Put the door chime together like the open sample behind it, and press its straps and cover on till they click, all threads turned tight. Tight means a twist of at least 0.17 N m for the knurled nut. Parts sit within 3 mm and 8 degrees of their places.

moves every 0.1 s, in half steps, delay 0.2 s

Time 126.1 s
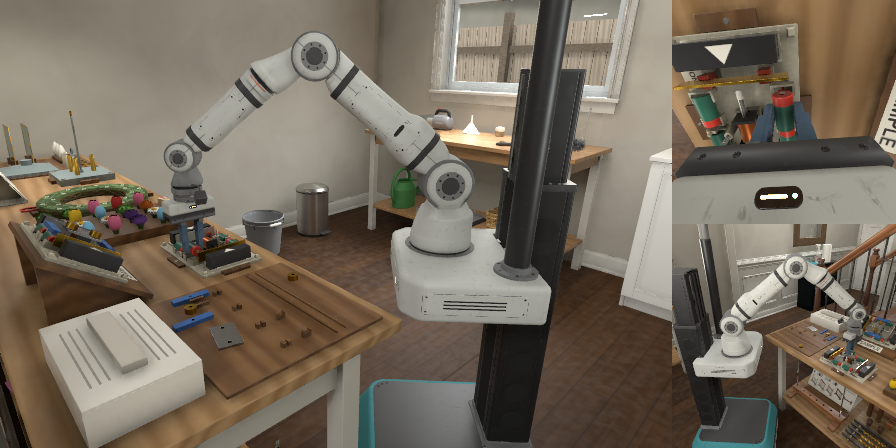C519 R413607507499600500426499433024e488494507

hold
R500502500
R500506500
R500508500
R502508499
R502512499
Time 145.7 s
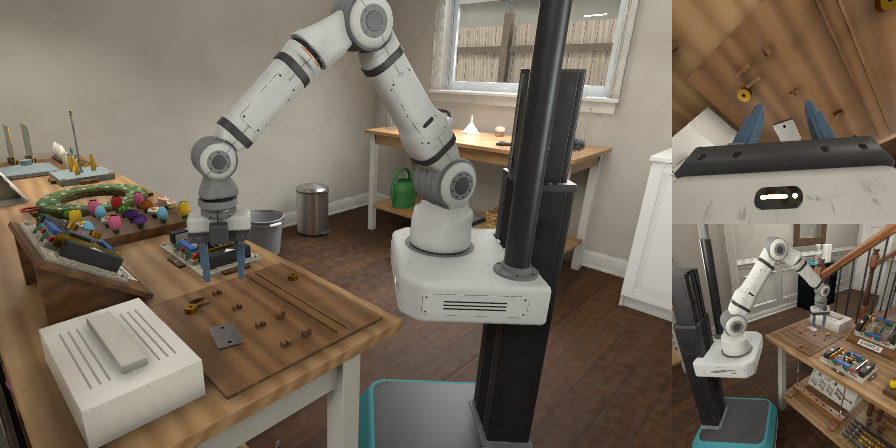C519 R449597438499600500595501531053e511480478

R515542429499476498500
R507550462499486498500
R501548483
R500534494498498501500
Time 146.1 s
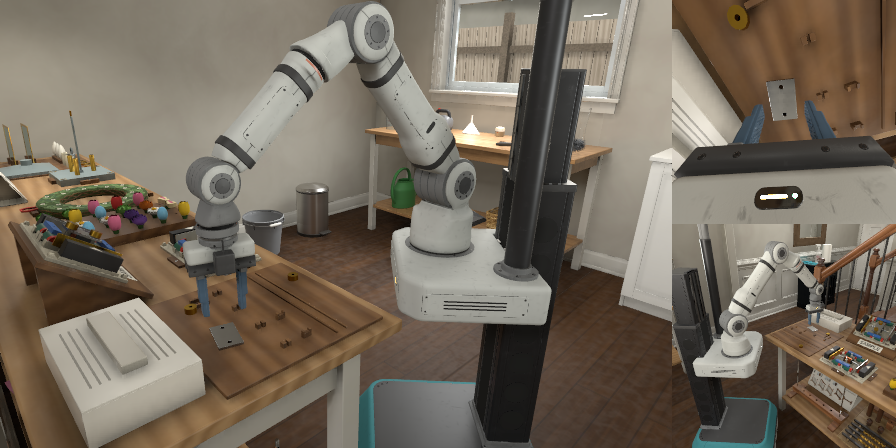C519 R452604426500600500589500545053e509486468

R502516499
hold
hold
hold
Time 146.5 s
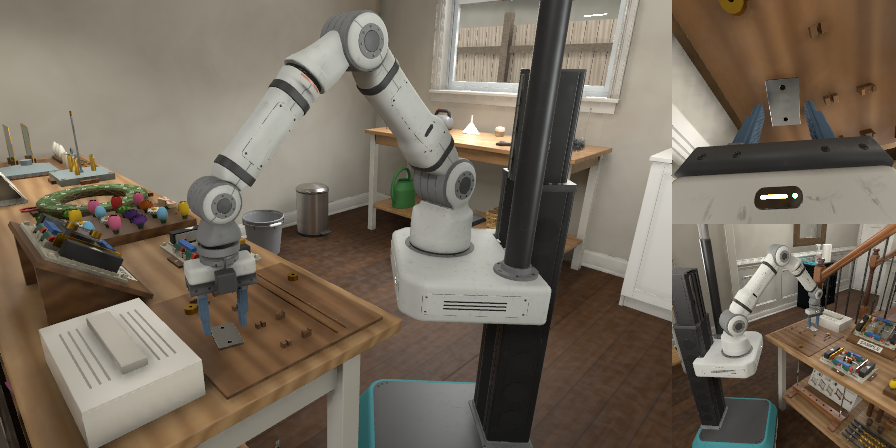C519 R452609425500600499589501546053e508488466

R501508502
R501516502
R500522500
R500520500500500500460
R500512500500500500460
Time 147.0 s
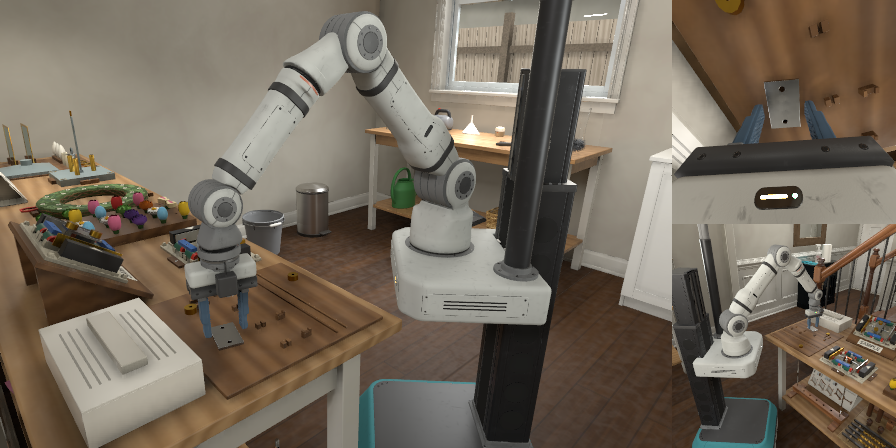C519 R452612425500600499589501546053e507490465

R500504500500500500460
R500500500500500500460
R500500500500500500490
R500500500500500500490
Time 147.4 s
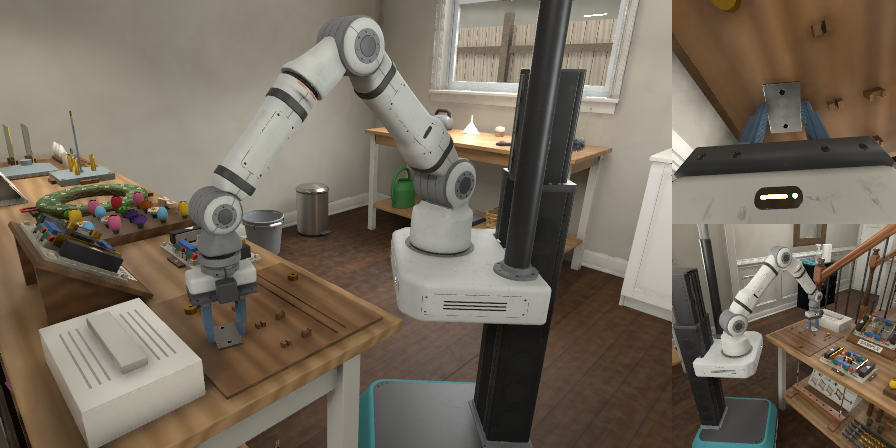C519 R452613425500600499589501546043e506491465

R500498500500500500490
R500484500
R500464503
R495436515500506500500
R488420535500514500500
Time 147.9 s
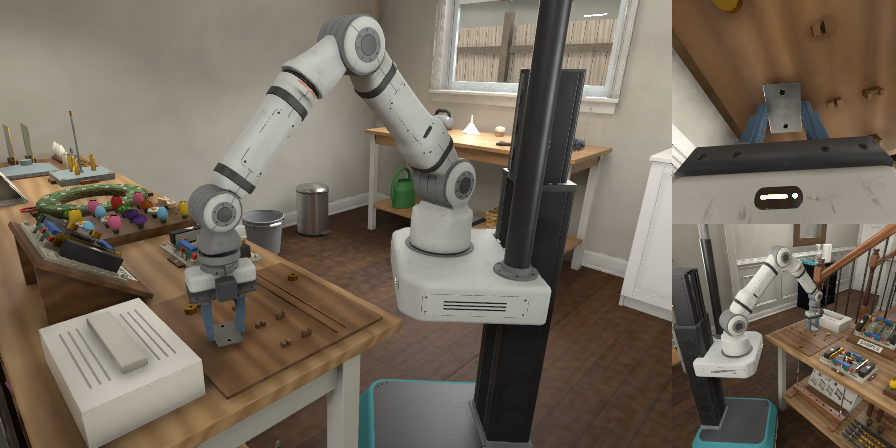C519 R452610425500600499589501546043e507489466

R477434571500526500500
R466462604500538500500
R456486623502546499500
R454496630502550499500
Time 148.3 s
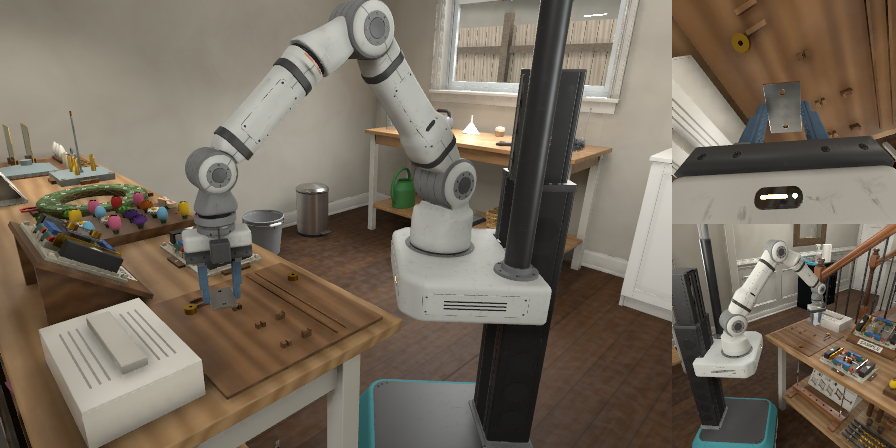C519 R446597442500600499597501526043e510482476

R455500632502552499500
R454500633501552502500
R454500633501550502500
R455500632500550500500
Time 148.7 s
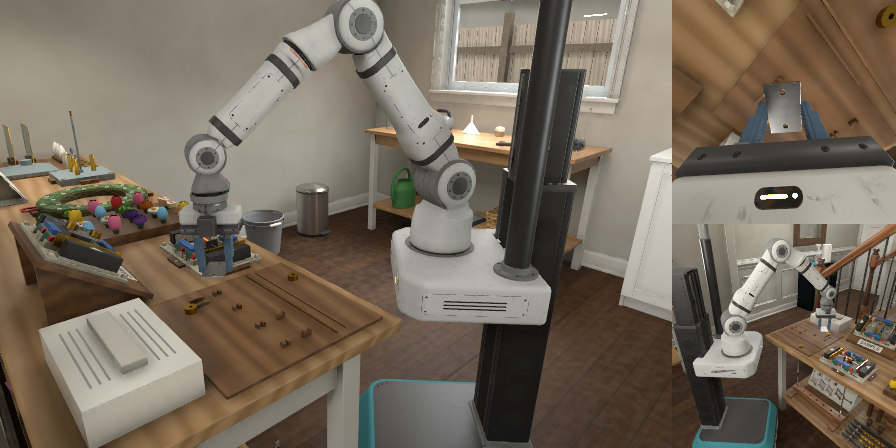C519 R438597465500600499600500493043e506480489

R454500630502550499500
R454500630503552500500
R453500631501552502500
R454498630501550502500
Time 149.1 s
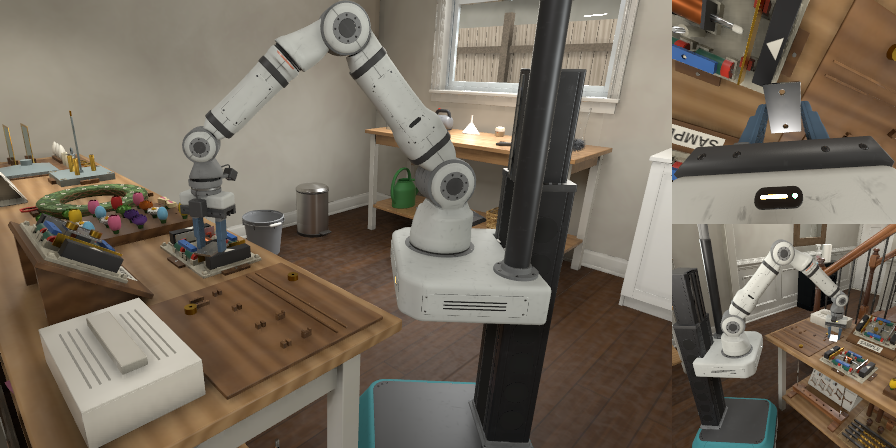C519 R428597493500600499591499458043e501482501

R459500618500544500500
R465502600500538500500
R477506568501526502500
R486510539503516500500
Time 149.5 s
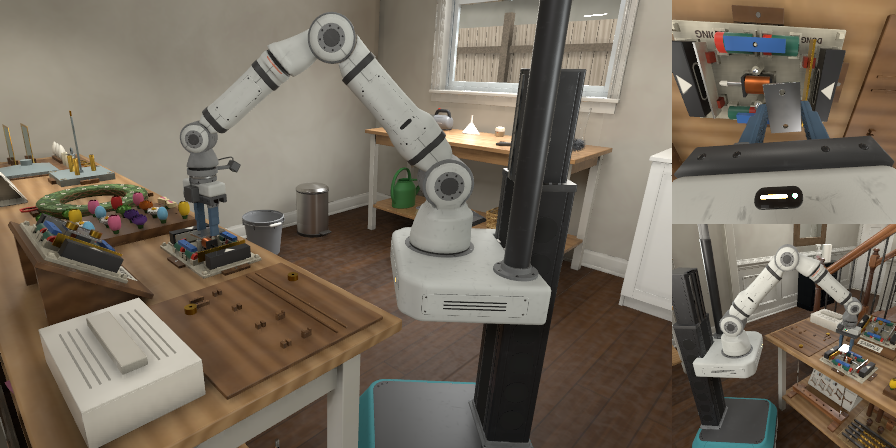C519 R419597519500600499570499429043e496486512

R496508514
R498502504
hold
hold
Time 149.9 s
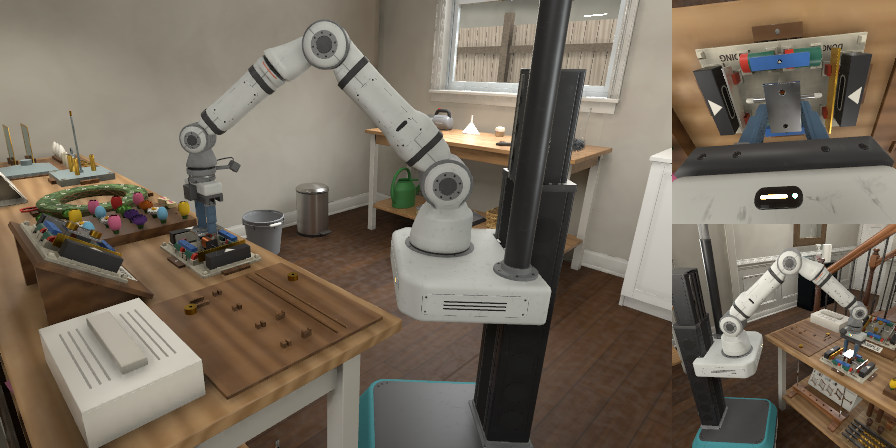C519 R418599522500600500567500426043e494488514

R500502500
R500506500
R500508500
R500510500
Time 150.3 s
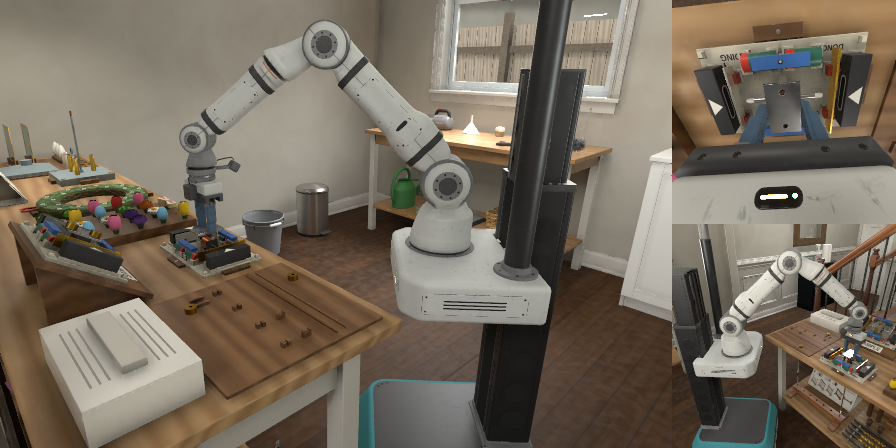C519 R418599522500600500567500426043e494488514

R500512500
R500514500
R502516499
R502514499
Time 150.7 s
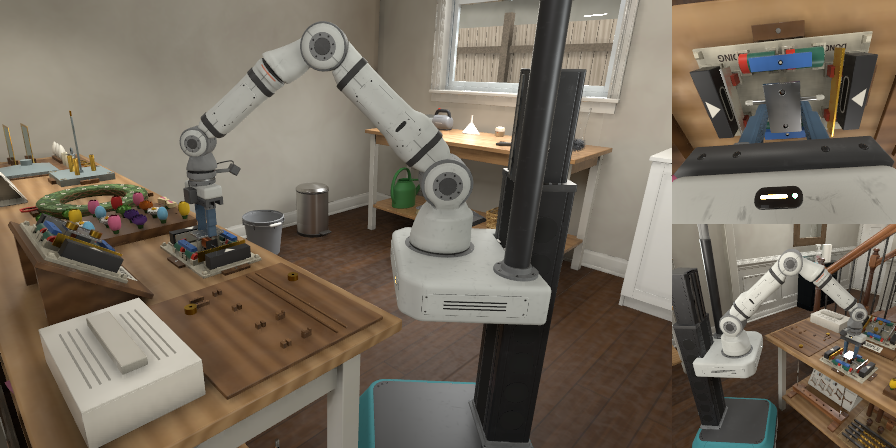C519 R418602522500600500567500426043e493489515

R500508500
R500502500
hold
hold
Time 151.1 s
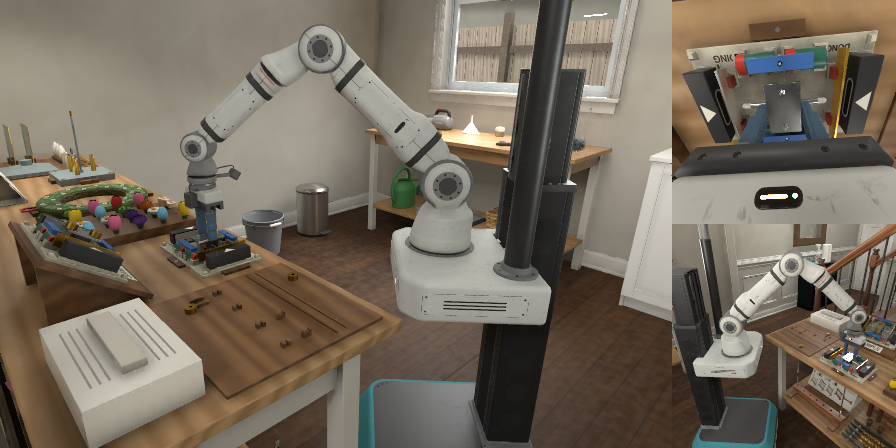C519 R418604522500600500567500426043e492490515

R500500500500500500510
R500500500500500500506
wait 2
R502490499
R503476497
R518466490500494500500
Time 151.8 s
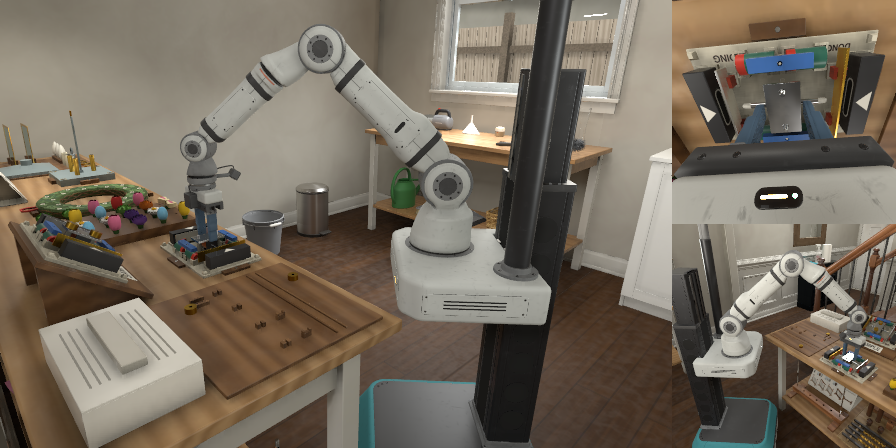C519 R418604522500600500567500426049e492490514

R539470474500486500500
R567478455500476500483
R591490437500466500500
R607496428500460500500
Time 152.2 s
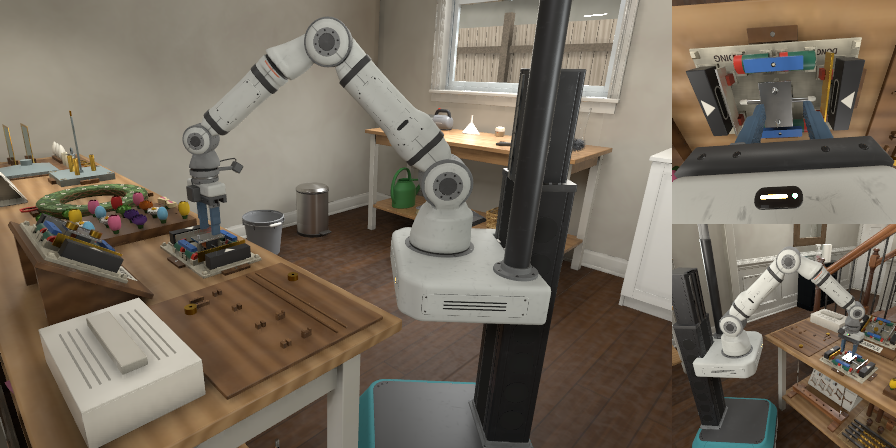C519 R423598519500600500572500430049e500483512

R614498424499458498500
R616498423499458498500
R616500423499458498500
R612500424500458500500
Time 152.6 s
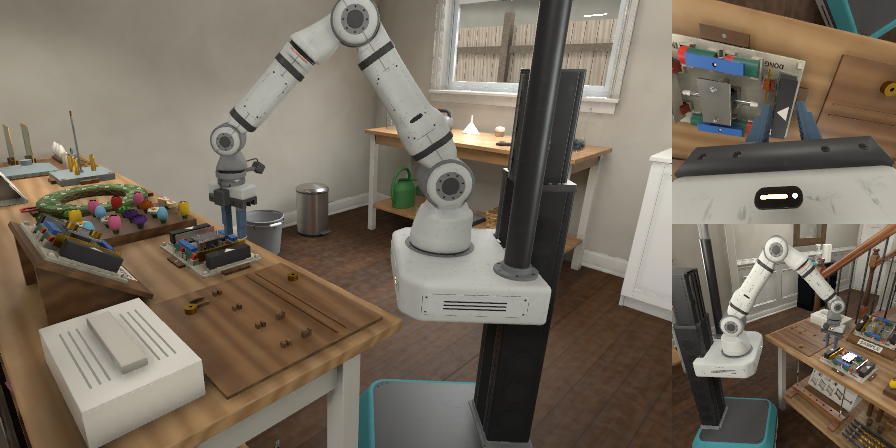C519 R445597504499600500589500453032e515473505

R609502427500458500500
R595514436499464498500
R570532452499474498500
R540544470499484498500
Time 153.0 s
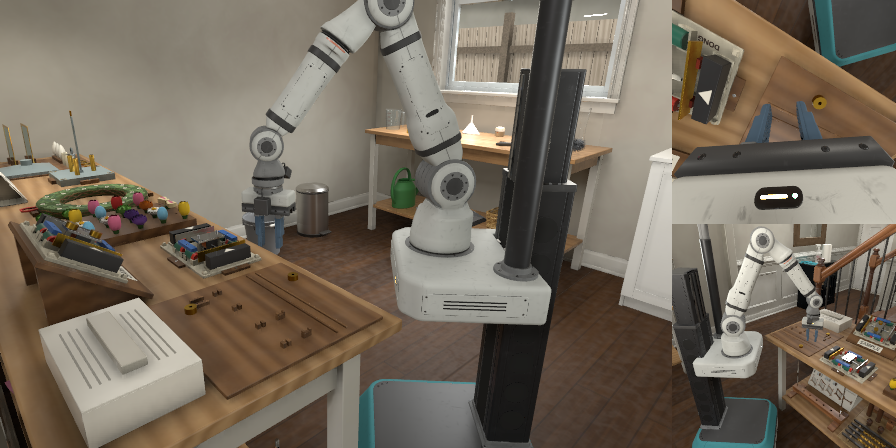C519 R471598487499600500599501484032e528467500

R519544486
R507532496
hold
R500502500500500500500
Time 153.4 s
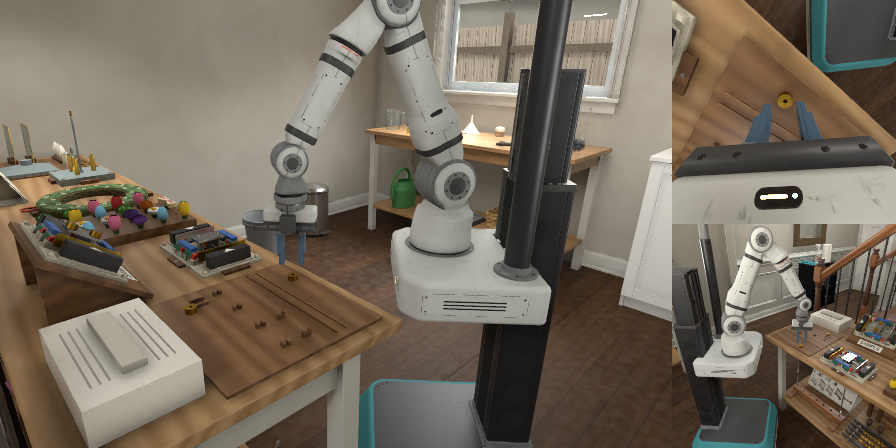C519 R477606483500600500600500492032e524469497

hold
hold
R499506498500498500500
R500512500500496500500
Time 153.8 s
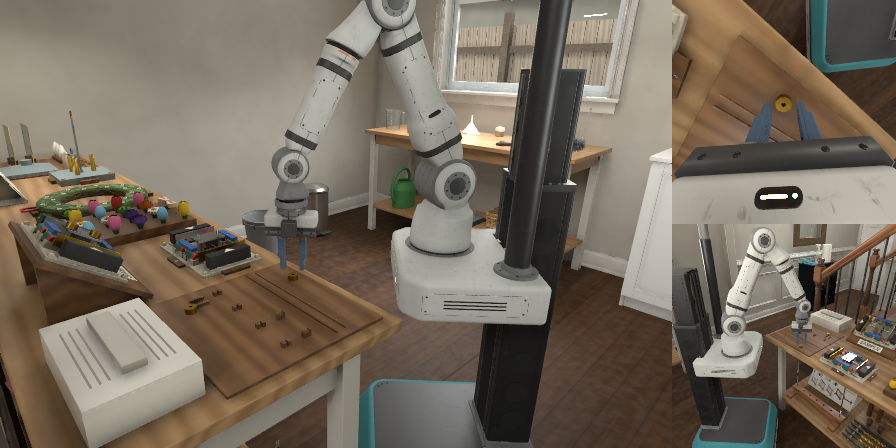C519 R477607483500600500600500492032e524469496

R500520500500496500500
R500524500
R500522500500498500500
R500516500500498500468
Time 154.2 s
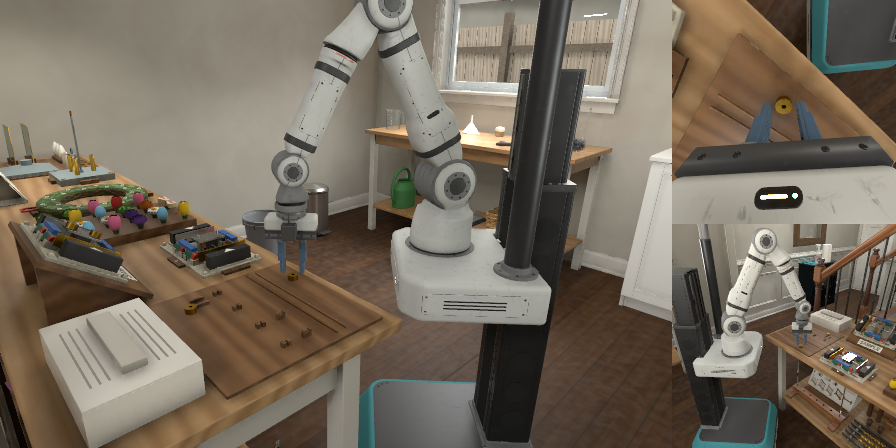C519 R477610483500600500600500494032e521471495

R500508500500500500500
hold
hold
hold
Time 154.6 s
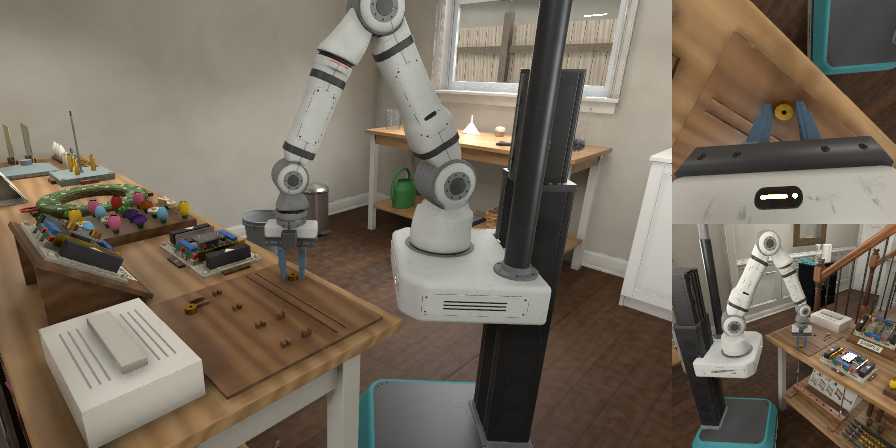C519 R477613483500600500600500494023e519472495

hold
R500496500
R500484500
R498464501500498500500
R487438509500492500500
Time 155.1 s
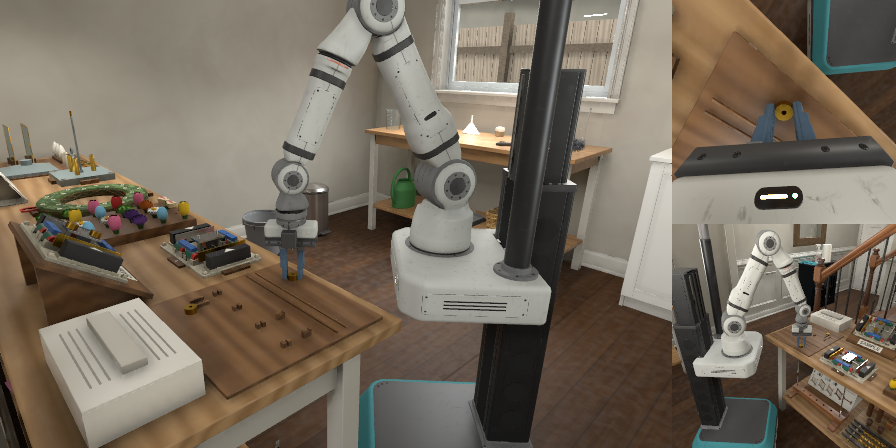C519 R477612483500600500600500494023e520471495

R470424518500482500500
R438436535500464500500
R409462550500446500500
R389486562502434499500
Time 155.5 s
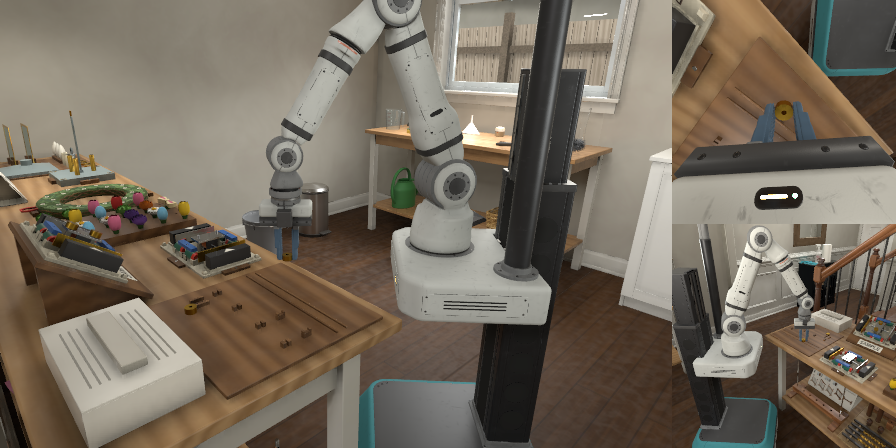C519 R470598487499600499600501508023e527468500

R382496565502428499500
R380500567500426500500
R379502568500426503500
R379502568500426503500
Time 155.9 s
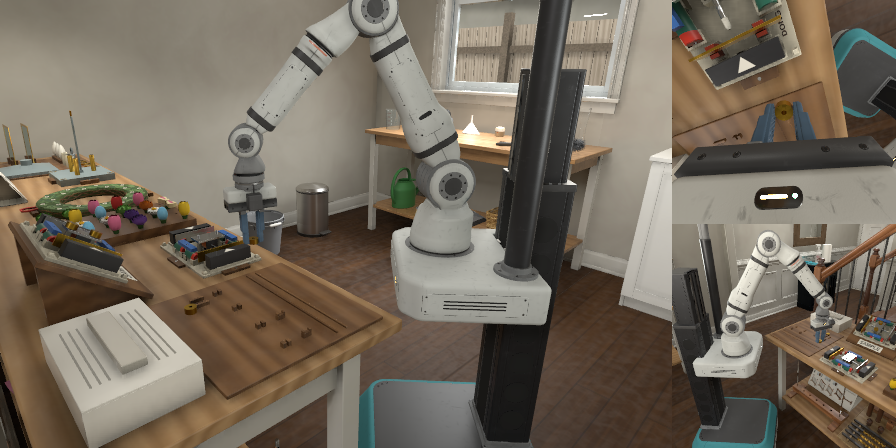C519 R446596500501600499584499555023e513474504

R380500567501428502500
R392500559501436502500
R410502549498446501500
R441506533498462501500
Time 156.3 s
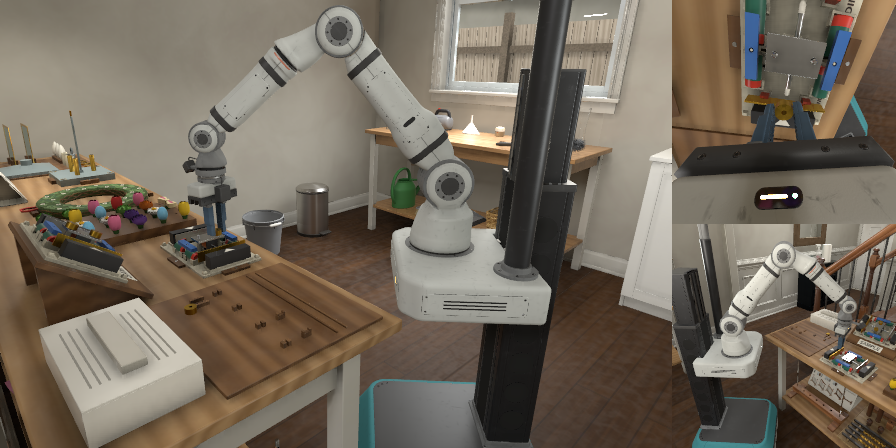C519 R422597513501600500547500588023e498485510

R468512518501480502500
R487508506501492502500
hold
hold
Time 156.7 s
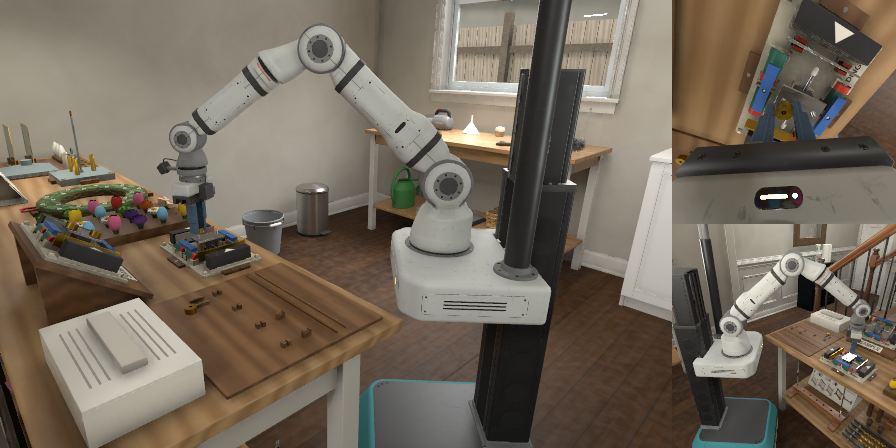C519 R413598518500600500529500596023e492491512

hold
R502504499
R500508500
R500510500
R500508500
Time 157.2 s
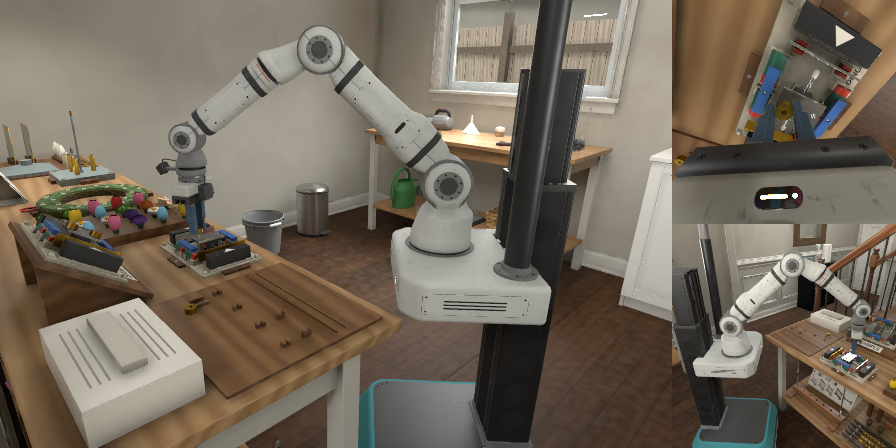C519 R413599518500600499529501596023e491491513

R500510500
R500510500
R500508500
hold
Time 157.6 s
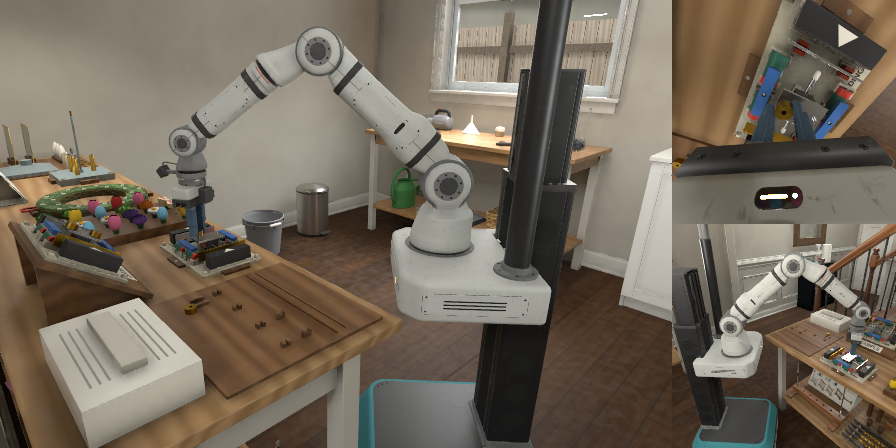C519 R413601518500600499529501596023e490492513

hold
R500502500500550500500
R500502500500600500500
R500502500500624500500
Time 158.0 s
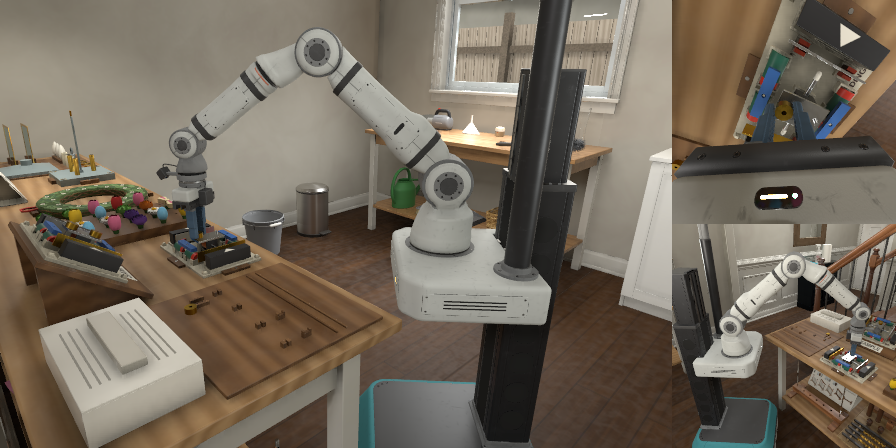C519 R413601518500600499541501591023e490492513

R500502500500624500500
R500502500500626500500
R500502500500626500500
R500502500500626500500
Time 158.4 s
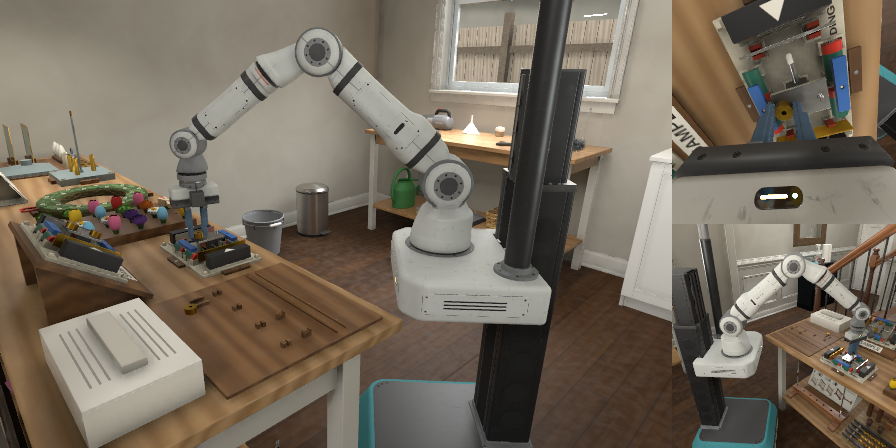C519 R413601518500600499596501527023e490492513

R502502499500626500500
R502502499500626500500
R502502499500626500500
R502502499500626500500
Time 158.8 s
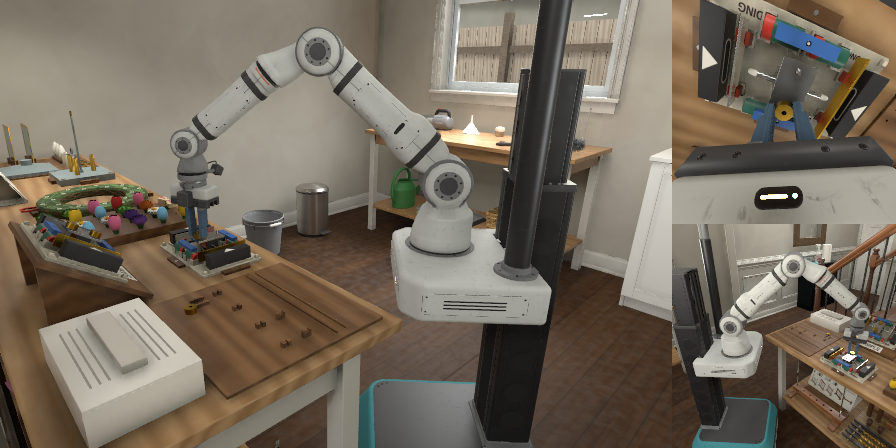C519 R413601518499600499581500442023e491492513

R500502500500626500500
R500502500500626500500
R499502498499626498500
R499502498499626498500
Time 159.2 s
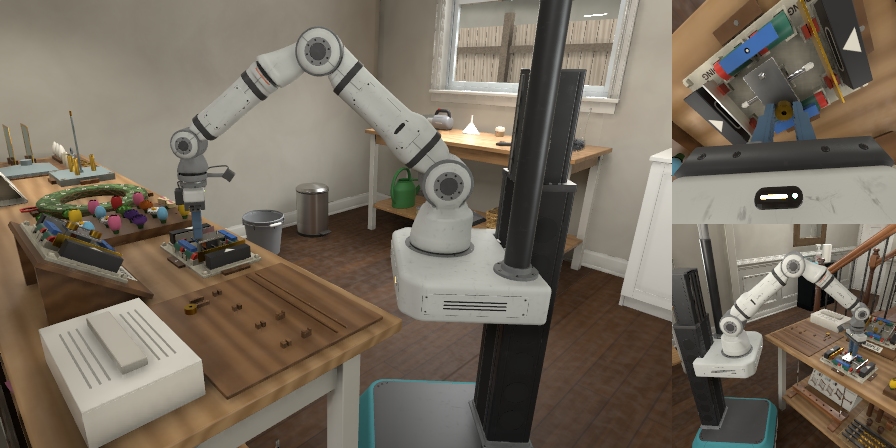C519 R413601518499600500505500400023e491492513

R499502498500626500500
R500502500500624500500
R500502500500624500500
R500502500500626500500
